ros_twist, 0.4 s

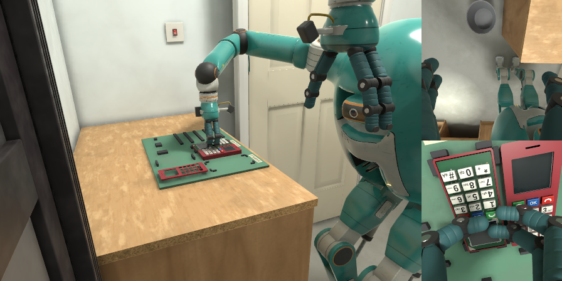R 476 -279 24, 0 6 -100, 9 99 6, 3, tips 0 -12 130, 12 13 131, -12 2 129. L 413 217 243, 0 0 -100, 0 -100 0, 126, tips 0 75 145, 12 -74 147, -12 -74 147. Base. Camera 735 570 354, -27 -90 -33, -95 31 -5

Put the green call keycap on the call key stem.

right_twist: {linear: {x: 0.000, y: 0.000, z: 0.000}, angular: {x: 0.00, y: 0.00, z: 0.00}}
right_gripper: {position: 0.006}
right_thumb: {thumb_x: 0.000, thumb_y: -0.013, thumb_z: 0.005}
right_index: {index_x: 0.000, index_y: 0.020, index_z: 0.007}
right_middle: {middle_x: 0.000, middle_y: 0.004, middle_z: 0.000}
left_twist: {linear: {x: 0.000, y: 0.000, z: 0.000}, angular: {x: 0.00, y: 0.00, z: 0.00}}
left_gripper: {position: 0.126}
left_thumb: {thumb_x: 0.000, thumb_y: 0.000, thumb_z: 0.000}
left_index: {index_x: 0.000, index_y: 0.000, index_z: 0.000}
left_middle: {middle_x: 0.000, middle_y: 0.000, middle_z: 0.000}
cmd_vel: {linear: {x: 0.000, y: 0.000}, angular: {z: 0.000}}
